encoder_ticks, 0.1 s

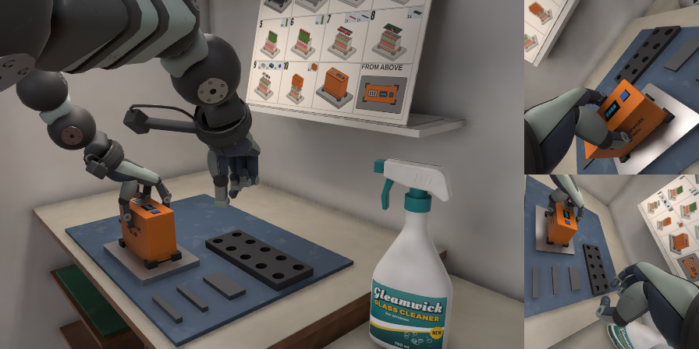R joints 146 53 50 115 47 -18 -62, 475 -196 178, 0 0 -100, 76 65 0, 11, tips 15 23 90, 15 57 92, 5 36 62, -8 34 55. L joints 136 9 56 125 60 11 23, 449 54 87, 2 0 -100, -100 -5 -2, 46, tips 13 -9 104, 20 -68 105, 6 -68 105, -8 -36 46. Torso joints 710. Base. Camera 192 -672 378, 55 79 -28, 81 -58 -2
3708,2653,2621,3353,2582,1840,1342,11,15,23,90,15,57,92,5,36,62,-8,34,55,3597,2154,2688,3468,2729,2168,2308,46,13,-9,104,20,-68,105,6,-68,105,-8,-36,46,710,0,0,2048

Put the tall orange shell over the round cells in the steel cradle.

3710,2652,2622,3352,2583,1838,1343,12,15,23,90,15,57,92,5,37,62,-8,34,55,3599,2158,2688,3473,2725,2163,2307,32,14,-30,101,19,-58,104,5,-60,103,-8,-36,46,710,0,0,2048
